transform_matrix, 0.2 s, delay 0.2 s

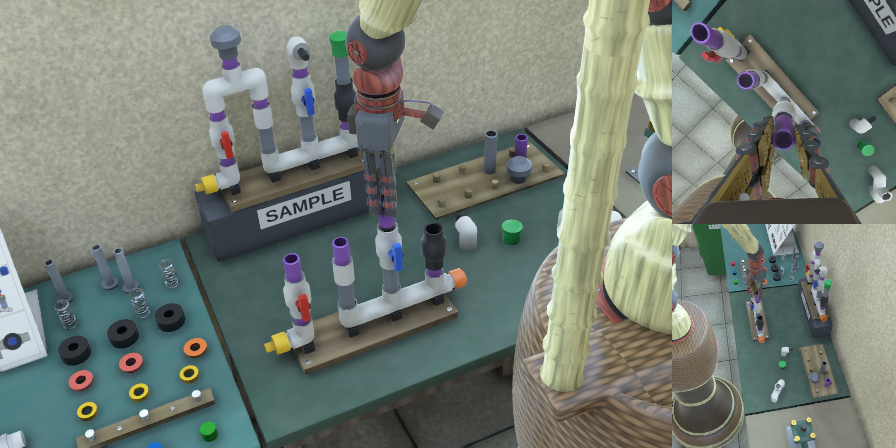R 433 216 288, -1 0 -100, 79 -61 0, 24. Base. Camera -493 565 1087, 73 -21 -65, -34 -94 -9
matrix: 0.611 0.791 -0.006 0.433 0.791 -0.611 -0.005 0.216 -0.008 -0.002 -1.000 0.288; gripper: 0.024
base: 0.000 0.000 0.000

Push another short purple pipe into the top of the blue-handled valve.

matrix: 0.611 0.791 -0.005 0.433 0.791 -0.611 -0.004 0.215 -0.006 -0.002 -1.000 0.266; gripper: 0.000
